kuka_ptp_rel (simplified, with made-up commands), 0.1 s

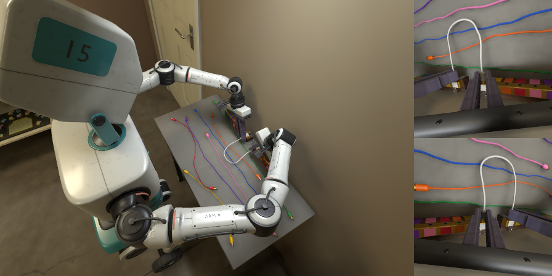R joints 92 29 -102 68 -63 65 -147, 579 -100 864, 1 43 -91, 3 90 43, 11. L joints 87 13 -93 58 -71 69 -142, 582 -10 865, -1 -43 -91, 2 90 -43, 11. Torso joints 317. Base. Camera 140 -423 1693, 29 49 -82, 86 -51 0

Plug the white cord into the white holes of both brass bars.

R: PTP_REL {A1 0.17, A2 0.14, A3 0.07, A4 0.06, A5 0.06, A6 0.23, A7 0.00}
R: GRIP(26.3)
L: PTP_REL {A1 -0.05, A2 -0.31, A3 0.06, A4 -0.63, A5 0.07, A6 0.13, A7 -0.31}
L: GRIP(24.3)
SET_base({forward -0.3, left 0.0, turn_left 0.00})
